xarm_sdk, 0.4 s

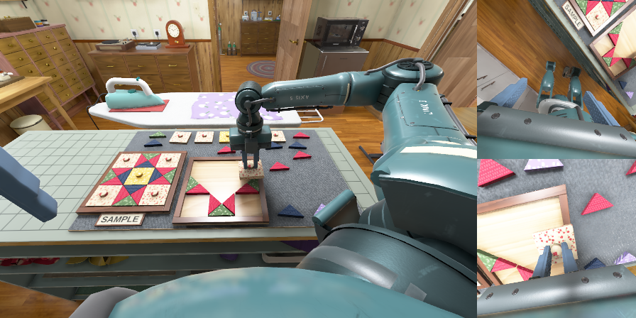R 394 -302 85, -8 -2 -100, -54 -84 6, 20. L 269 106 332, 0 0 -100, 0 -100 0, 110. Base. Head -35 43. Camera 97 -48 469, 60 -42 -68, -58 -82 0
right.set_servo_cartesian([393.7, -302.2, 84.8, 176.8, 3.1, -32.8])
right.set_gripper_position(155)
left.set_servo_cartesian([268.7, 105.7, 332.0, 179.9, 0.0, 0.1])
left.set_gripper_position(850)
base.move(0.0, 0.0, 0.0)
head.move(-35.2, 43.0)

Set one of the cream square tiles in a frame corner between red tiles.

right.set_servo_cartesian([322.7, -240.9, 75.5, 175.6, 4.7, -34.3])
right.set_gripper_position(126)
left.set_servo_cartesian([268.7, 105.7, 332.0, 179.9, -0.1, 0.1])
head.move(-35.0, 43.0)
